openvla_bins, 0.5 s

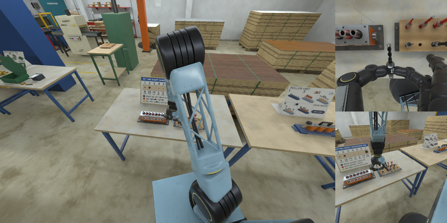R 43 74 1005, -2 54 84, 98 18 -10, 11, tips 0 -19 157, 30 95 176, 0 16 160, -30 102 174. Camera 908, 0 -71 -71

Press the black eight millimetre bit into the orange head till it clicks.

106 108 123 188 121 136 0 128 128 128 128 128 128 128 128 128 128 128 128
